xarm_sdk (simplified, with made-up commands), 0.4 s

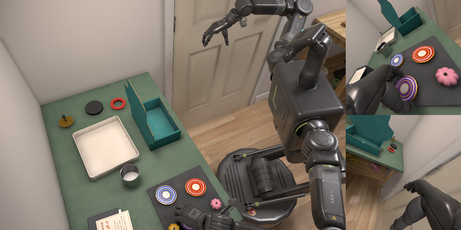R 306 -444 993, 0 0 -100, 100 0 0, 96, tips 15 -12 123, 21 106 124, 4 106 125, -13 107 122, -28 104 102. L 502 383 825, 0 0 -100, -69 72 0, 71, tips 15 -4 124, 21 -90 125, 4 -90 125, -12 -85 122, -27 -89 109. Base. Camera 607 674 1817, -5 -62 -78, -100 5 2
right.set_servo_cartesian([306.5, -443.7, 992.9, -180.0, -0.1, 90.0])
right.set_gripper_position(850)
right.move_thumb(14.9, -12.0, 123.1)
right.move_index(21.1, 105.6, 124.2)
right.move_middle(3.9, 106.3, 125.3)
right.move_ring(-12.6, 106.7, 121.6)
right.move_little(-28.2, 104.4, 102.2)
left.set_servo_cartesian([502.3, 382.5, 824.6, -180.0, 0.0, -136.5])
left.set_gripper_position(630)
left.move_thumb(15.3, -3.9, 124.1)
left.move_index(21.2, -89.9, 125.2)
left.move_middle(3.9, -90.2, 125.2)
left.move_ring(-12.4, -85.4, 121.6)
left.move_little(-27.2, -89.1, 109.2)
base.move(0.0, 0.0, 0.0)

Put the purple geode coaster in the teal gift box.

right.set_servo_cartesian([306.5, -443.8, 992.8, -180.0, -0.1, 90.0])
left.set_servo_cartesian([502.1, 381.7, 837.0, -180.0, 0.0, -136.5])
left.set_gripper_position(482)
left.move_thumb(16.5, -28.6, 123.1)
left.move_index(20.2, -75.4, 125.2)
left.move_middle(3.8, -81.7, 124.9)
left.move_ring(-12.5, -82.1, 121.6)
left.move_little(-27.1, -85.6, 109.4)
base.move(0.0, -0.1, 0.0)
